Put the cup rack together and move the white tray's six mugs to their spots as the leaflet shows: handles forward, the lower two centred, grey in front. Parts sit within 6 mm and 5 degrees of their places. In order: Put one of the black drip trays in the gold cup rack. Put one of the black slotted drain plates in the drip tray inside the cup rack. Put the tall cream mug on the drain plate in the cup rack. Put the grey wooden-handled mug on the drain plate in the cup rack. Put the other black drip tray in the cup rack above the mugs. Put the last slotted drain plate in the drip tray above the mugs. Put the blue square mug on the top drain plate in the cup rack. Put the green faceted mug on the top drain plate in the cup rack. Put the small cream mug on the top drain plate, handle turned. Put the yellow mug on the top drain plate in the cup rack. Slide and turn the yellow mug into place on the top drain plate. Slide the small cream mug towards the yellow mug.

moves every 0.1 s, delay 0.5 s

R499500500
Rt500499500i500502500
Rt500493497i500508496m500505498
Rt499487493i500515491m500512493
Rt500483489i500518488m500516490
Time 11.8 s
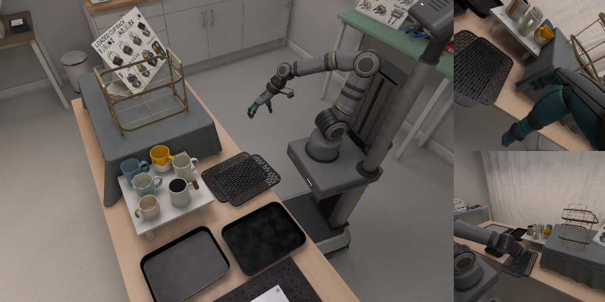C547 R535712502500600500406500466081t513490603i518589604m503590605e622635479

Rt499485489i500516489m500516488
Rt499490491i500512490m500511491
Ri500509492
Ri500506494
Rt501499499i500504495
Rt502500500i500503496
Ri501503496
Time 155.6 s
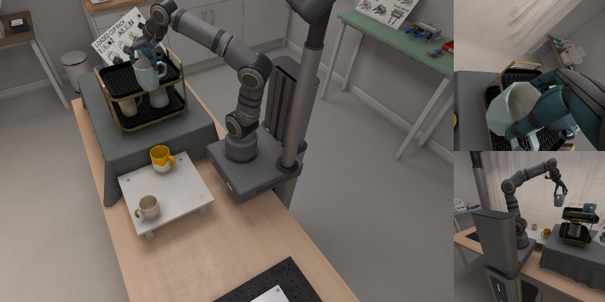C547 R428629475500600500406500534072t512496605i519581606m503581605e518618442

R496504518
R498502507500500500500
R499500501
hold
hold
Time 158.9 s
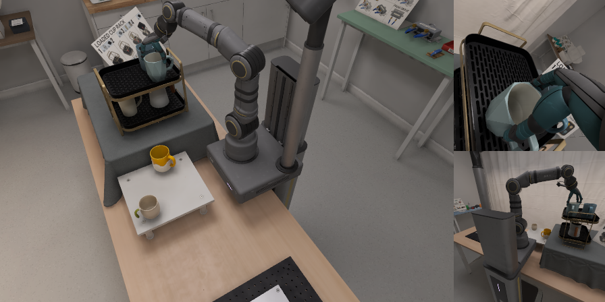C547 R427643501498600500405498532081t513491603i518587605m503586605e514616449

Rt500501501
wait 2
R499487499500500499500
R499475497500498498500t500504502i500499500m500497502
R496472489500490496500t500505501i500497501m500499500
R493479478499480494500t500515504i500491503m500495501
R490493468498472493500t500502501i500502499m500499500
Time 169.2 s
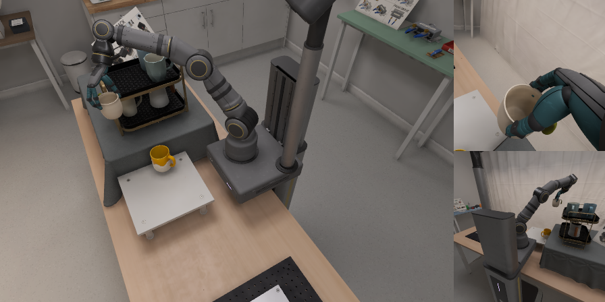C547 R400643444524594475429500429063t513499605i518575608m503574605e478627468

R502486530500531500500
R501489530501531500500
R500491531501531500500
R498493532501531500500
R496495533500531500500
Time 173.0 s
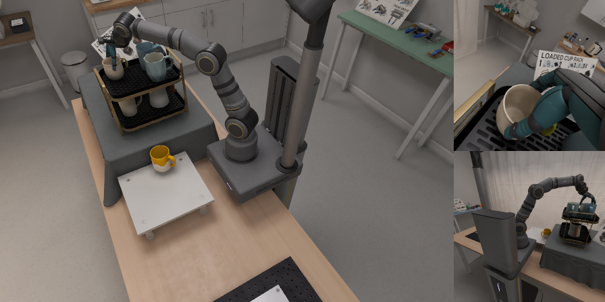C547 R384649505471594484449500586067t513496604i518576607m503574606e485623466

Ri500510496
Rt500501500i500504498
Ri500499500
Ri500498501m501500500
hold
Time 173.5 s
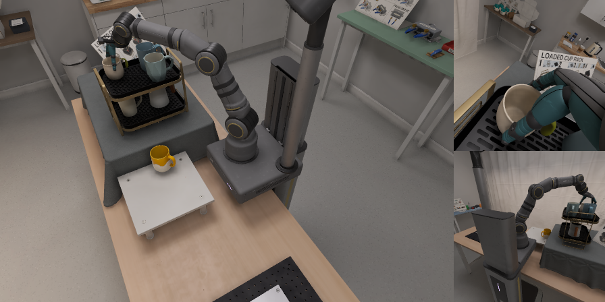C547 R384649505471594483449500586081t513490604i518586605m503586606e485623466

hold
R500486498500501500500
R501472494500503500500t500499500i500501500m500501500
R501465484503510498500t500493497i500507497m500507497
R503467472507518495500
R508478454510525493500
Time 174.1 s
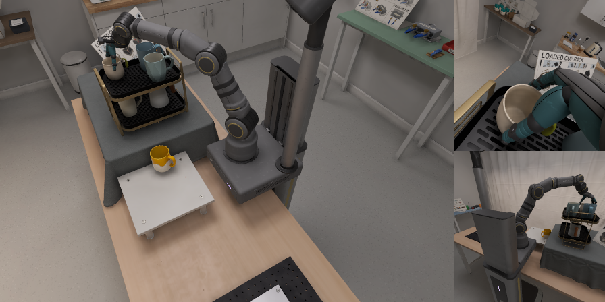C547 R384649505471594483449500586081t513491604i517586605m503587606e485623466

R515490441511528494500
R523502433510526496500t501499500
R529510431509523498500t499500500
R534519434507520499500
R536527437505518500500t499500500
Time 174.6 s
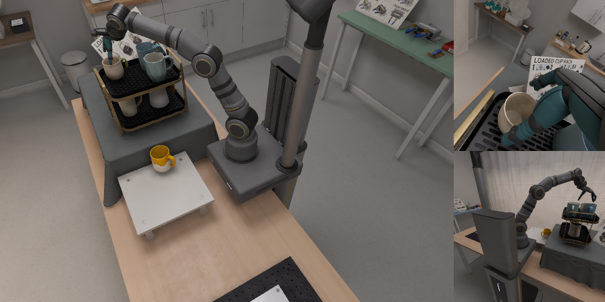C547 R385637498473596492463497593081t513486601i517590604m504593603e479625462

R538536444503516502500
R539543450502515503500
R540551460500514504500
R539557468499513505500
R536564479497511505500
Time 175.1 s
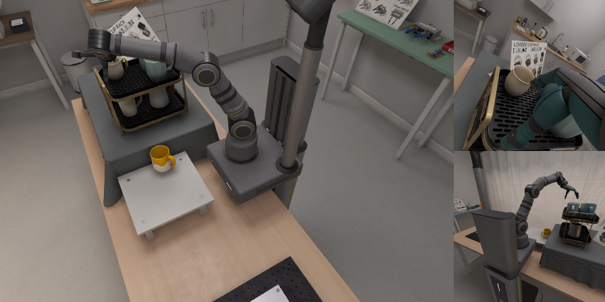C547 R396640470478596515499485599081t513485601i517591603m504594603e485622449

R533568487495509505500
R528571495494508505500
R525571500493508505500
R520567503493506504500
R516559503493505503500
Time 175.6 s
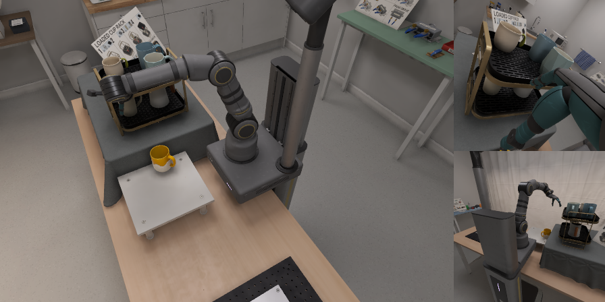C547 R412659451475595521520483597081t513485601i517591603m504594603e493619447

R511544503494503502500
R506530502496502501500
R503515501
R501506500499501500500
hold
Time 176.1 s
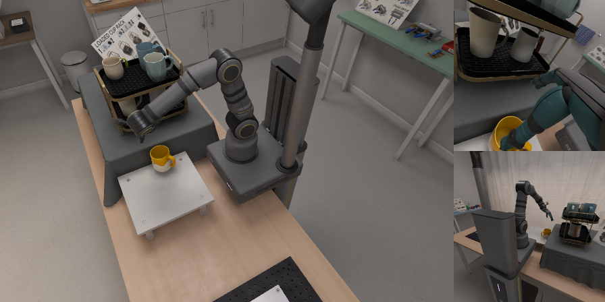C547 R425693448469594516533495594081t513485601i517592603m504594603e496618447

hold
hold
hold
hold
R499500501
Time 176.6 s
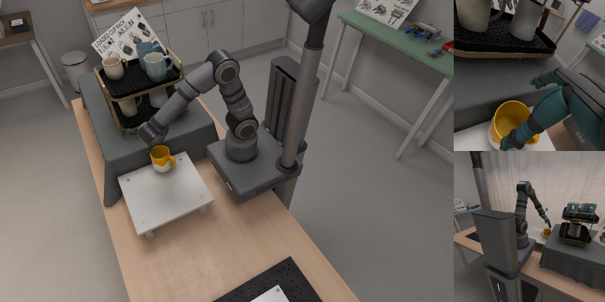C547 R428704449468594513536500593081t513485601i517592603m504594603e495619447

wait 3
R499509500
R499518500500499500500
R499527500
R500530500e482506497
R500529500
R500525500
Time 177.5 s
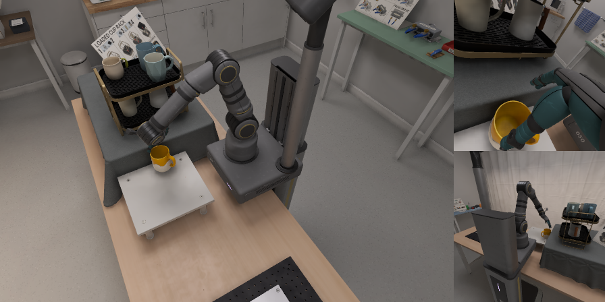C547 R428704449468594513536500593081t513485601i517592603m504594603e494619446

R499520500
R500517501i500501499
R499516503t500506503i498490504m500495503
R498513505496500499500
Rm500495502
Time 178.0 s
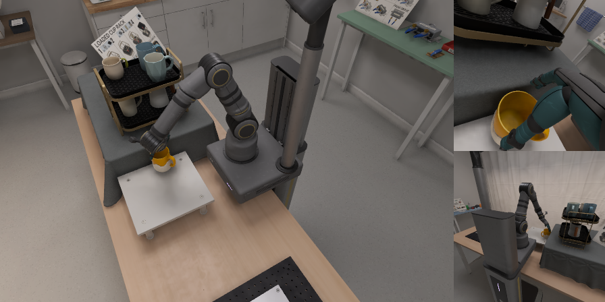C547 R427716449468594513536499593081t513485601i517592603m504594603e487622445

Rt500505501m500494500
R497512505t500503501m500495500
Rm500495500
Ri495494502m500494500
hold
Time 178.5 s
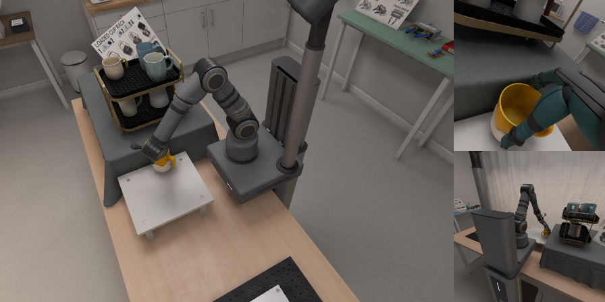C547 R428718447468593517536495593081t513489603i522596601m504590605e484623443

Rt500503500m500495500
Rt500506500m500499500
Rt500504501
Rt500515502i495485505m500494500
Rt501530502i495475507m500488500
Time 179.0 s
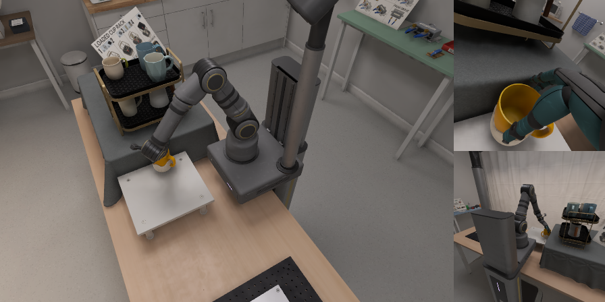C547 R428718448469593518536494593081t513492604i522595602m504583605e484623443

Rt502543498i495467507m500484499
hold
Rt501536496
hold
hold
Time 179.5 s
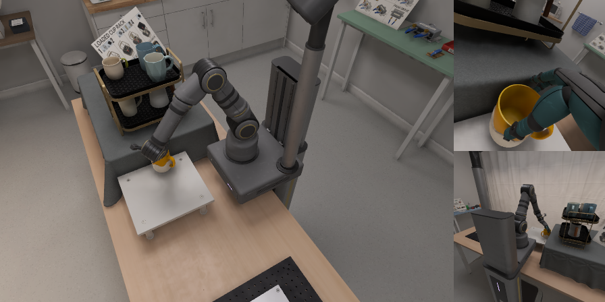C547 R428718448469593519536494593080t513496605i522595602m504582605e484623443

R495500502i495470505
R495486501492498500500
R497467498493496500500t500534495i496478502m502477499
R500451494496494501500t501536495i498486501
R502441490497491501500t500533496i499490500m503477500
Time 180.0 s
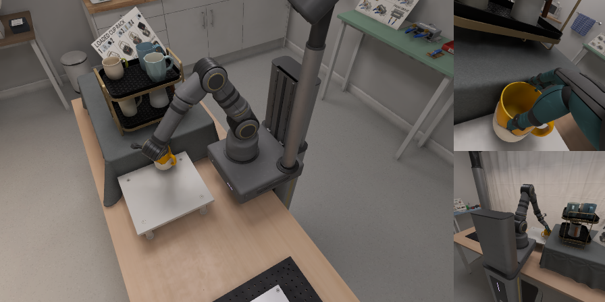C547 R429718448469593519537493593071t514506607i523591603m502588604e484623443

R501438488498488500500t500537488i499487496m503466498
R499437490499487500500
R496436494500486500500t499534488m503463497
R493436499500486500500
R491437504500486500500t498533490i500502500
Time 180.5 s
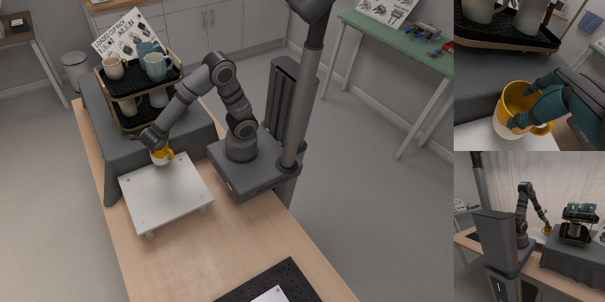C547 R428706447468594512532499595056t515509607i518564608m501591604e492620446

R490437508500486500500
R489438512501486500500
R487439515501486500500
R485440519500485500500
R482442523500485500500
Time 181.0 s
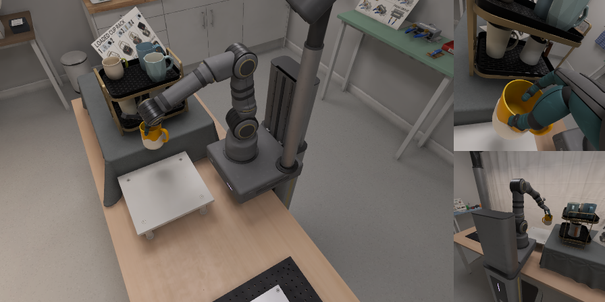C547 R426674444466594502509501600048t516510605i517551604m501591604e510616452

R480445528500484500500
R477451534500483500500t497533491
R473458540500482501500
R469469546501482501500
R465481548501483501500
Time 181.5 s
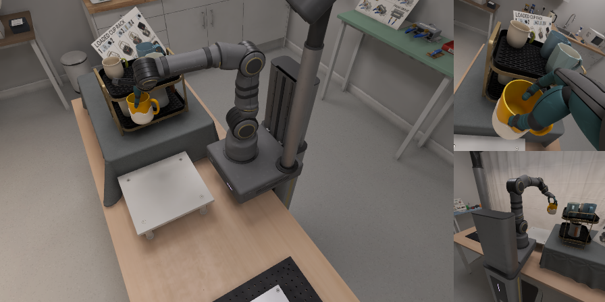C547 R420646451467594495486501599049t516510605i517553604m501591604e515616454

R463494548501485501500
R464503544500488501500
R472508534500491501500
R480508523500494501500
R489505511
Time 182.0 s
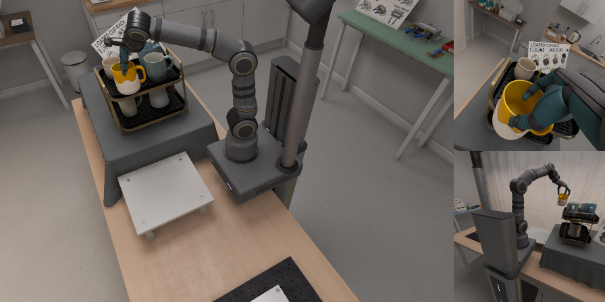C547 R410629466469594487462501593050t515510605i517553604m501592604e510616455

hold
hold
R500500500
hold
Rt497533491m504464497
